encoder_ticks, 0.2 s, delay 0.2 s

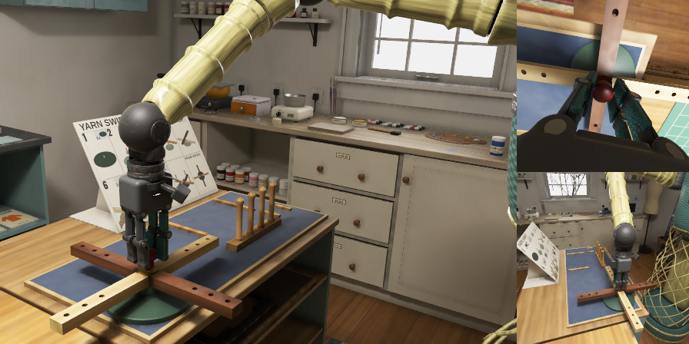R joints 102 7 50 83 -70 -54 -91, 784 103 116, 0 0 -100, 41 91 0, 30. Torso joints 846. Base. Camera 376 867 525, 25 -93 -28, -96 -27 4
3205,2131,2615,2990,1252,1436,1010,30,846,0,0,2048

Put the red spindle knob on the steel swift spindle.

3242,2095,2550,2991,1322,1488,1538,23,845,0,0,2048
